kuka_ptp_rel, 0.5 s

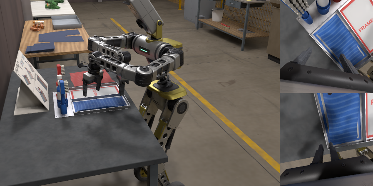R joints 96 -3 -92 100 90 -90 119, 325 91 958, 10 -3 -99, -28 -96 0, 20. L joints 85 24 -77 90 87 -89 -5, 483 36 983, 8 -21 -98, -94 -35 0, 90. Torso joints 396. Base. Camera 1113 1538 1680, -49 -77 -40, -84 53 0

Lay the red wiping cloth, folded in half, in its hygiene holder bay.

R: PTP_REL {A1 0.18, A2 -0.03, A3 0.22, A4 0.04, A5 0.22, A6 -0.18, A7 0.06}
L: PTP_REL {A1 0.53, A2 -0.05, A3 -0.15, A4 -0.23, A5 0.92, A6 -0.35, A7 -1.41}
SET_torso({t1 -2.0})
